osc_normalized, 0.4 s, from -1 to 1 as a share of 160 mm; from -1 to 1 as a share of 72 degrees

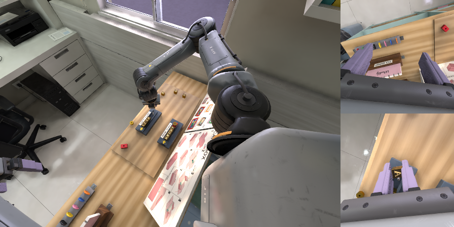R 343 -512 101, 7 -32 -95, -98 -20 -1, 21. L 641 -35 331, 0 -6 -100, -74 -67 4, 94. Base. Head -81 60. Camera 170 -66 798, 7 -49 -87, -99 -15 0

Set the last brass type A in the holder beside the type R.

[0.032, 0.285, -0.050, 0.001, 0.004, -0.406, 1.00, 0.000, 0.000, 0.000, 0.000, 0.000, 0.000, -1.00, 0.000, 0.000, 0.000, 0.000, 0.000]
